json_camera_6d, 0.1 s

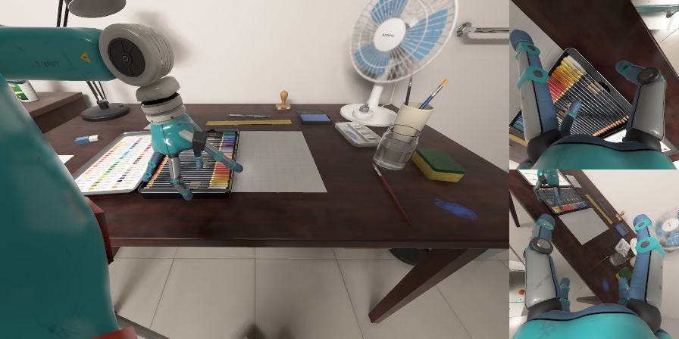R 252 -47 83, -44 -15 88, 90 -6 44, 126, tips 0 -73 123, 72 0 123, 0 72 123, -72 0 123. L -120 15 381, 15 79 59, -1 60 -80, 72, tips 0 48 123, 92 0 112, 0 -38 119, -96 0 109. Camera 1042, 0 -79 -61
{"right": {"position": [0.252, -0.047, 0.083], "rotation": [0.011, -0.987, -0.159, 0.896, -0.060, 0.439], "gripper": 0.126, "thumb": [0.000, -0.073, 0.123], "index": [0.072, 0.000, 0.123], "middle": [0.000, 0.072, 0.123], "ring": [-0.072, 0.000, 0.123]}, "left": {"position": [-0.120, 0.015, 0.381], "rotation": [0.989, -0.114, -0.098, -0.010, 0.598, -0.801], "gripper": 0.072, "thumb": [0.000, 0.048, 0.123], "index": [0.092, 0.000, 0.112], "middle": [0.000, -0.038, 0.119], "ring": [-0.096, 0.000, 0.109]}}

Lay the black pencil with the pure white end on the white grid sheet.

{"right": {"position": [0.252, -0.047, 0.083], "rotation": [0.011, -0.987, -0.160, 0.896, -0.061, 0.439], "gripper": 0.126, "thumb": [0.000, -0.073, 0.123], "index": [0.072, 0.000, 0.123], "middle": [0.000, 0.072, 0.123], "ring": [-0.072, 0.000, 0.123]}, "left": {"position": [-0.120, 0.016, 0.382], "rotation": [0.991, -0.100, -0.087, -0.010, 0.598, -0.802], "gripper": 0.055, "thumb": [0.000, 0.040, 0.120], "index": [0.096, 0.000, 0.108], "middle": [0.000, -0.027, 0.111], "ring": [-0.096, 0.000, 0.109]}}
